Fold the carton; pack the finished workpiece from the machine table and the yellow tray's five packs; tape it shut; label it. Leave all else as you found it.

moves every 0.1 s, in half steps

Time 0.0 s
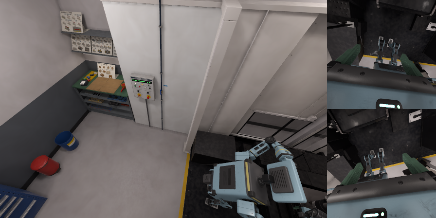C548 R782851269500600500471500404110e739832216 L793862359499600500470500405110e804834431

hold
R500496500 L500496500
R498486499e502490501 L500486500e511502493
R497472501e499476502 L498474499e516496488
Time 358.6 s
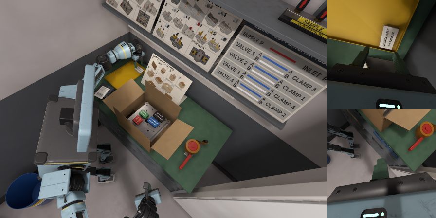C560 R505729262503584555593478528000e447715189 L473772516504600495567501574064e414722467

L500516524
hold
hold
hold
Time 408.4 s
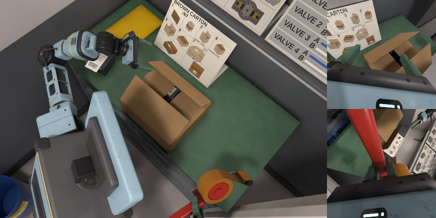C567 R536741265498549587452423543022e512755156 L495749411582557507503508400110e384758416

R528532480505502503500 L461530470502526528500
R529530481504502501500 L463528471502524526500
R518518488 L476518483501516516500
hold
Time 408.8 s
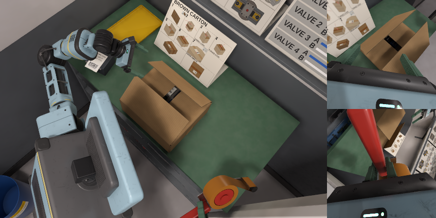C567 R542747261498547588455421542022e509757153 L488755405571570496485509402110e384758415

hold
hold
hold
R500498500
L502500500
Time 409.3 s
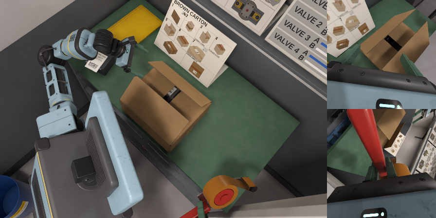C567 R541747261498548588454421542022e509757153 L488755405571570496485509402110e384758415

L505500497 B500501501
L508500492 B499503503
L512500489500502500500 B499504505
L517500486 B498505506
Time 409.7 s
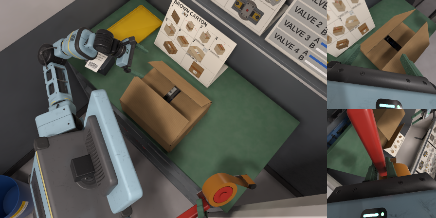C567 R541747263497548588454421541022e509757155 L488755405571570496485509402110e384758417

L523500483500502500500 B498507507
L526500478500504500500 B498508509
L528500478500504500500 B497509510
L533500474500504500500 B497510511
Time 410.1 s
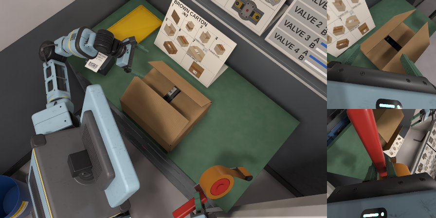C567 R539747270495548588453421540022e510757160 L488755405571571496485509402110e384757420

L536498470500506500500 B497512512
R500498500504500499500 L540498467500506498500 B496513513
L542500466500506498500e547492508 B496513514
Re497498497 L543500462500506500500e546488506 B496514515
